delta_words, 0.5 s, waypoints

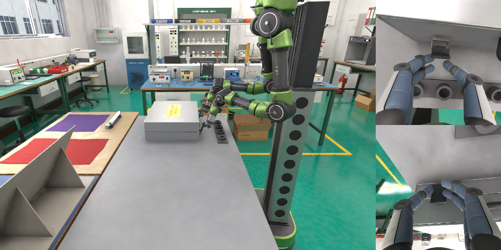R 123 552 1598, -38 93 0, -1 0 -100, 16, tips 0 -18 146, 12 14 146, -12 15 147. L 120 551 1319, -37 93 1, 1 0 100, 16, tips 0 18 146, 12 -16 147, -12 -14 146. Base. Camera 634, 0 39 92, 100 1 0

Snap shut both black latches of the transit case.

R left 15 up 8 close 2t500502499i500501500m500499499 L left 14 up 7 tipaway 0 close 2t500498499i500501500m500500500 B500500500
